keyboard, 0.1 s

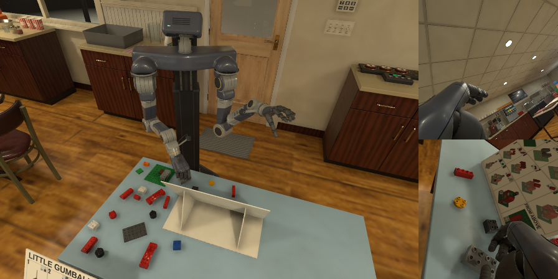R -109 925 862, 0 100 0, 59 -1 -81, 12, tips 18 27 106, 18 66 108, 7 43 74, -10 41 66, -21 39 60. L 319 560 814, 33 37 -87, -13 93 35, 96, tips 15 12 123, 21 -106 124, 4 -106 125, -13 -107 122, -28 -104 102. Base. Camera 955, 2 61 79, 100 -3 0

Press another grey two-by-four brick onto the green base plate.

-
